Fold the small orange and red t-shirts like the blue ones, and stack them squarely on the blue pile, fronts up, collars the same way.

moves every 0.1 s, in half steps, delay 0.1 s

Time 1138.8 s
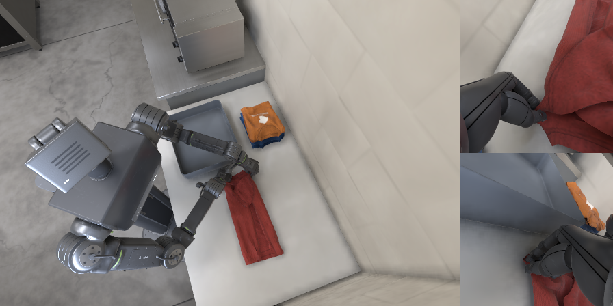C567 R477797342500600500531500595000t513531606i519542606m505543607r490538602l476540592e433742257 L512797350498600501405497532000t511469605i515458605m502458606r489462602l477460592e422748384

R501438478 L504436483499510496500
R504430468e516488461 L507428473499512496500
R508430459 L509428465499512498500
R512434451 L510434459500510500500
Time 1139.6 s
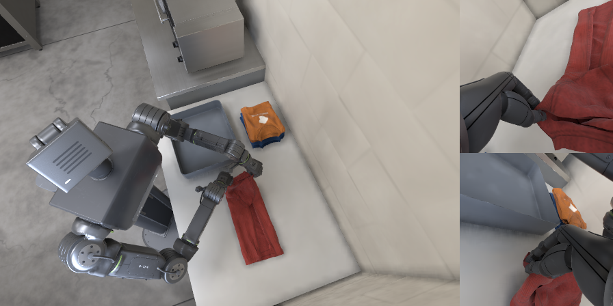C567 R480779331500600500531500595000t513531606i519542606m505543607r490538602l476540592e438738243 L516779340500600500409500542000t511469605i515458605m502458606r489462602l477460592e431748384

R519458431 L517456438500510500500
R520464427 L518462434500510500500e556502475
R522468425500502500500 L519468432500510500500e562494484
R523476423 L521476431499510498500e567488494
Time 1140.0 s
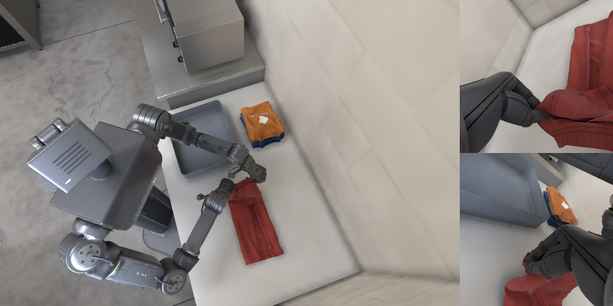C567 R483773322500600500531500595000t513531606i519542606m505543607r490538602l476540592e438736236 L519773332500600500411500546000t511469605i515458605m502458606r489462602l477460592e437749380

R523484423 L521482431499510498500e567486494
R521488421500502500500 L521486429499510498500e560490482
R521492421 L521490429499510498500
R522492419 L522492427499510498500
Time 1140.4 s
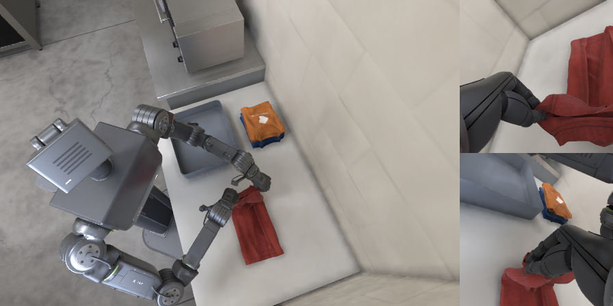C567 R487770308500600500532500595000t513531606i519542606m505543607r490538602l476540592e437733226 L523770320501600500414500551000t511469605i515458605m502458606r489462602l477460592e449747377

R524494419500502500500e492476451 L522492427499510498500
R524496419 L522494427499510498500
R523498421 L520496427499510498500
R523504421498502500500 L520502427497508497500
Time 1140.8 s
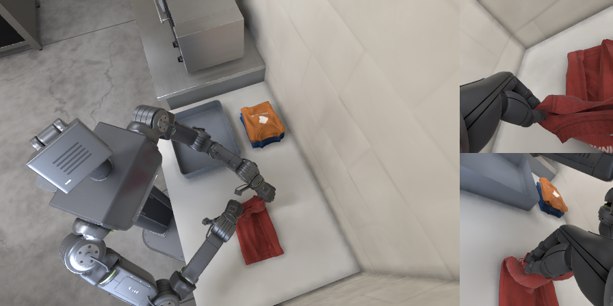C567 R491769296500600500533499594000t513531606i519542606m505543607r490538602l476540592e435730218 L527769308501600500417501556000t511469605i515458605m502458606r489462602l477460592e455747370

R523510421 L520508427497508497500
R523516421498504500500 L520516429497508497500
R522522425 L519520431497508497500
R522526427 L519526432497508495500e528490460
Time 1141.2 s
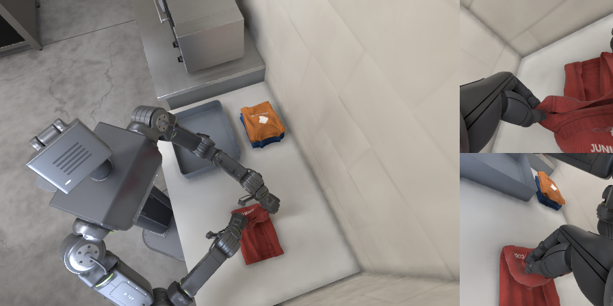C567 R495770285500600500534500594000t513531606i519542606m505543607r490538602l476540592e433728214 L530770298502600498419503559000t511468605i515458605m502458606r489462602l477460592e458746363

R522528427500502500500 L519528432497508495500e535486467
R520532429 L518532434497508495500e534484469
R520534429 L518532436497506495500e534482469
R521538431 L518536436495506495500e534480469
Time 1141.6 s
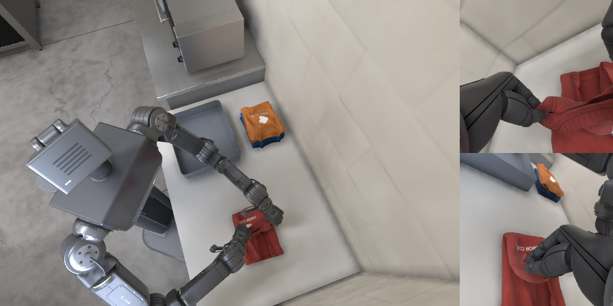C567 R498775274500600500535500594000t513531606i519542606m505543607r490538602l476540592e431727210 L533775288504600497422505562000t511468605i515458605m502458605r489462602l477460592e463745357

R521538433 L517538440e536478470
R516536444 L514536450497504497500e533478475
R513528456 L511528462497504497500e526482478
R507518473 L508516477e518488486
